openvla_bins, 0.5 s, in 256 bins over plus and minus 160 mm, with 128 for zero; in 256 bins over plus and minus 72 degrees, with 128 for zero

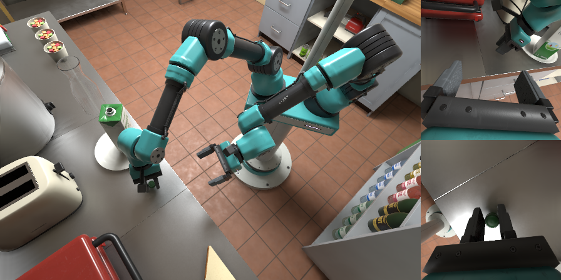R -209 160 786, 11 80 59, -93 30 -23, 26. L -11 93 723, -89 45 9, -37 -82 44, 94. Camera 808, 5 -50 -86

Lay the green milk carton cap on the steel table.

127 135 140 128 128 128 0 139 134 125 128 129 126 255
